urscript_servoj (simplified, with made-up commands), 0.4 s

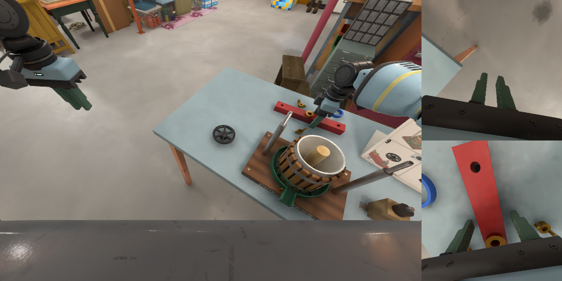R joints 113 44 -97 54 93 -77 -50, 629 -445 776, 0 0 -100, -86 51 0, 70. L joints -30 122 64 99 104 -88 32, 515 364 962, 0 1 -100, 7 100 1, 18. Torso joints 360. Base. Head 0 56. Camera 202 0 1249, 56 0 -83, 0 -100 0
right: servoj([1.9698, 0.7739, -1.6964, 0.9383, 1.6190, -1.3418, -0.8672])
right: rq_move(92)
left: servoj([-0.5277, 2.1237, 1.1174, 1.7206, 1.8216, -1.5354, 0.5648])
left: rq_move(213)
set_torso([0.360])
set_base([0.000, 0.000, 0.0000])
set_head([0.0007, 0.9792])

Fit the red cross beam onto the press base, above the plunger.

right: servoj([1.9692, 0.7736, -1.6958, 0.9353, 1.6184, -1.3412, -0.8691])
right: rq_move(185)
set_base([0.000, 0.000, -0.0001])
set_head([-0.0012, 0.9791])
